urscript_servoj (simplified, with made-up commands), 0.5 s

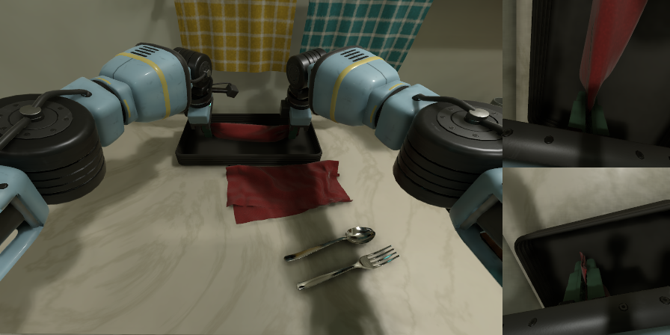R joints 125 1 -100 28 93 -75 -62, 752 -121 824, 23 0 -97, -97 1 -23, 5. L joints 127 1 -108 26 -77 72 -65, 757 129 825, 24 -1 -97, -97 0 -24, 4. Torso joints 300. Base. Head 0 45. Camera 228 0 1203, 71 0 -71, 0 -100 0
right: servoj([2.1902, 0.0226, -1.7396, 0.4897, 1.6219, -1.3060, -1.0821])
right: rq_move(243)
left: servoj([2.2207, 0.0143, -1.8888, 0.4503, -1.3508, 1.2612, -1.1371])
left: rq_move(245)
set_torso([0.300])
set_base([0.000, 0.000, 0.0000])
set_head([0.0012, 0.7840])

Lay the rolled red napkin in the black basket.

right: servoj([2.1863, 0.0152, -1.7378, 0.4741, 1.6204, -1.3048, -1.0902])
right: rq_move(255)
left: servoj([2.2143, 0.0007, -1.8872, 0.4200, -1.3487, 1.2647, -1.1529])
left: rq_move(255)
